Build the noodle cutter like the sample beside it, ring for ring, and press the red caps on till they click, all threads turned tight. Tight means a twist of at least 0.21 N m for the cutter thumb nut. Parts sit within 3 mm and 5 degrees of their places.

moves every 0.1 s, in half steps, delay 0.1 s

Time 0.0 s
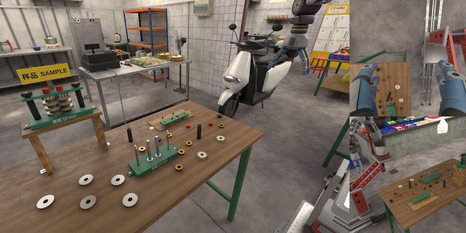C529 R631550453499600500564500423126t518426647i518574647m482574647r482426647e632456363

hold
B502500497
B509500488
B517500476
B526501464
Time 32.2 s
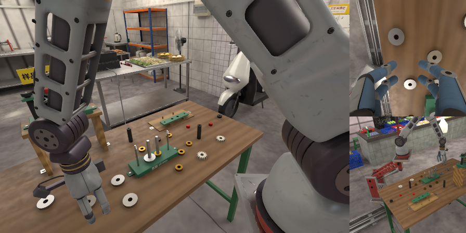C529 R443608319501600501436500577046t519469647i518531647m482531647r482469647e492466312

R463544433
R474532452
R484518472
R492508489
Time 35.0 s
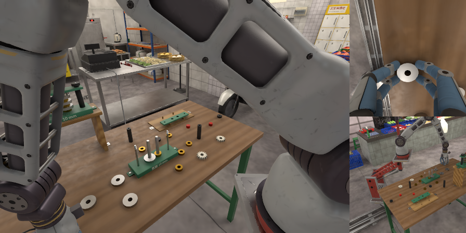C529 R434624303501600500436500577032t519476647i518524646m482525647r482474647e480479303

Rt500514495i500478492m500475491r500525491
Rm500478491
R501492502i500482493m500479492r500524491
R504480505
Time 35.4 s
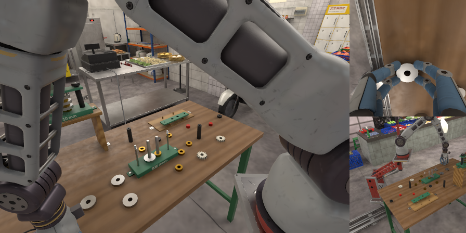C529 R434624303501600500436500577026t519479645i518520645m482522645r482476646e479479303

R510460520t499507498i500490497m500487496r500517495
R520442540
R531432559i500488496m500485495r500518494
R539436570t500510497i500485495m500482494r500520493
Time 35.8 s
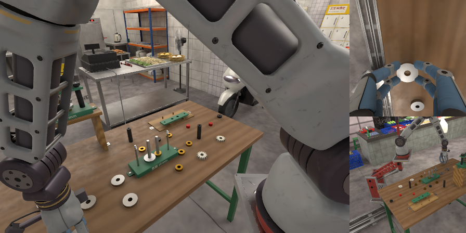C529 R438615309501600500436500576027t519478645i518521645m482523646r482476646e485473306

R544444580t500512496i500483494m500480493r500523492
R544450584i500482493m500479492r500524491
R546452586m500478492
R547458587
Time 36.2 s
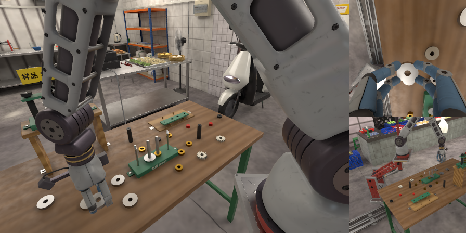C529 R446604324500600500436500576026t519479645i518521645m482523646r482476646e496462315

R546462590
R546464590
R548468589
R549472590
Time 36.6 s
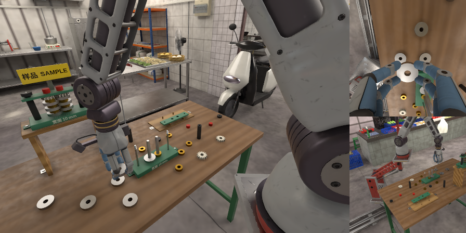C529 R457594346500600500436500576026t519479645i518520645m482523646r482476646e507456324

R550474592
R549478593
R549482593
R550488595
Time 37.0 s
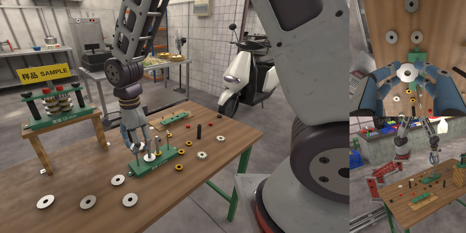C529 R468589366500600500436500576026t519479645i518520645m482523646r482476646e516453333

R548498589
R542510578
R532514561
R520516537
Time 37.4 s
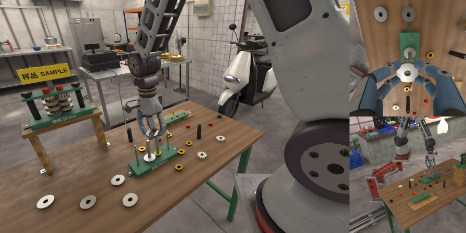C529 R478590384500600500436500576026t519479645i518520645m482523646r482476646e522454342

R509512518
R503506508
hold
hold
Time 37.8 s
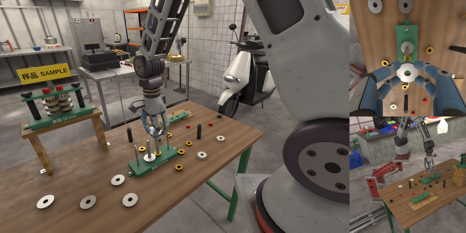C529 R480592388501600500436500576026t519479645i518520645m482523646r482476646e522456346

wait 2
R500508500
R502518499
R502520499
R500516500
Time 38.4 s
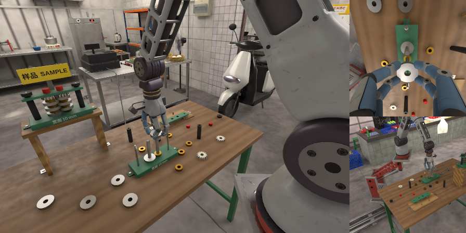C529 R480594388501600500436500576026t519479645i518520645m482523646r482476646e521457347

R498518501
R500526500
R502546499
R500564500
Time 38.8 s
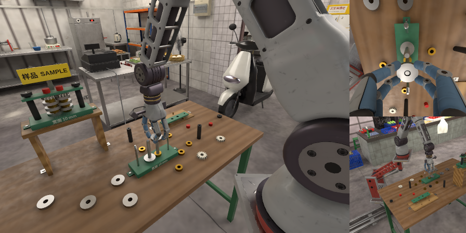C529 R480599388501600500436500576026t519479645i518520645m482523646r482476646e518459349

R500574500
R500570500
R500546500
R500520500
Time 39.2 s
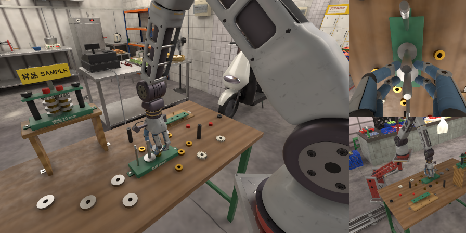C529 R480613388501600500436500577026t519479645i518520645m482523646r482476646e511468356

hold
hold
R502500499
hold
hold
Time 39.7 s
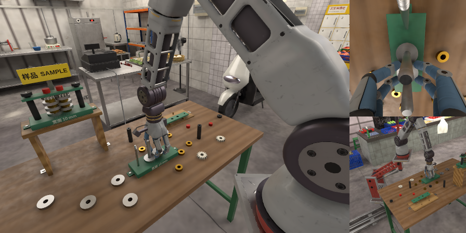C529 R480616388501600500436500577026t519479645i518520645m482523646r482476646e510470357

R500500500
Rt499511496i501484494m501481493r501521492
Rt500505499i500492498m500491498r500510498
Rt500499500i500500501m500500501r500500501
Ri500501500m500501500r500499500
hold
Rt500499500i500500499m500500499r500500499
Rt500498500i500501500m500501500r500499500
Rt500497500i500503500m500503500r500497500
hold
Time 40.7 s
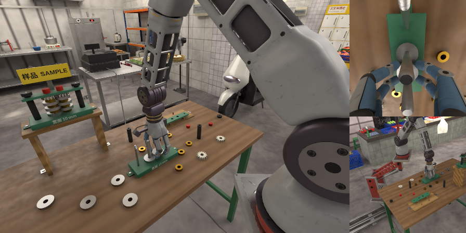C529 R480616388501600500436500577031t519476646i518523645m482525646r482474646e510470357

hold
Rt500499500i500502500r500501500
R500490500t500498500i500503500m500501500r500501500
R500476500t499498501i500503501r500500501
